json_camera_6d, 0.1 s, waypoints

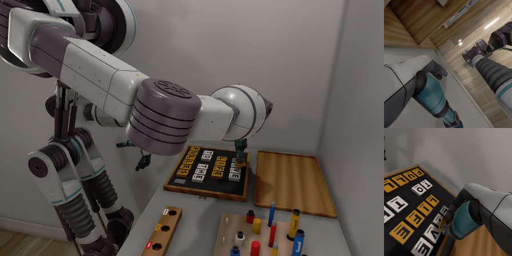R 182 107 1052, -1 94 33, 5 -33 94, 6, tips 21 40 153, 24 76 155, 9 56 78. L -297 135 1312, -74 48 47, -61 -77 -17, 119, tips 21 14 152, 30 -130 154, 6 -130 154. Base. Camera 1374, 1 -93 -36
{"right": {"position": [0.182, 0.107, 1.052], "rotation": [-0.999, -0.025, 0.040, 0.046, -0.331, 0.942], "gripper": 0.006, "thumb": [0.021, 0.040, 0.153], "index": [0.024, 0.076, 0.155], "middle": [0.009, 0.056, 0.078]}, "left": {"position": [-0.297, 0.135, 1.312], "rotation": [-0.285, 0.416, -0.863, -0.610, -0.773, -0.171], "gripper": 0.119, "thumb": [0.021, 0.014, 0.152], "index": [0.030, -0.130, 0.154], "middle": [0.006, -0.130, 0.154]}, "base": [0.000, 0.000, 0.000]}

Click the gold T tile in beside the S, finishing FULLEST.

{"right": {"position": [0.098, 0.117, 1.024], "rotation": [-0.884, 0.104, -0.457, -0.467, -0.269, 0.842], "gripper": 0.000, "thumb": [0.023, 0.058, 0.148], "index": [0.026, 0.058, 0.149], "middle": [0.009, 0.056, 0.078]}, "left": {"position": [-0.298, 0.135, 1.312], "rotation": [-0.286, 0.418, -0.862, -0.616, -0.770, -0.169], "gripper": 0.119, "thumb": [0.021, 0.013, 0.152], "index": [0.030, -0.130, 0.154], "middle": [0.006, -0.130, 0.154]}, "base": [0.000, 0.000, 0.000]}
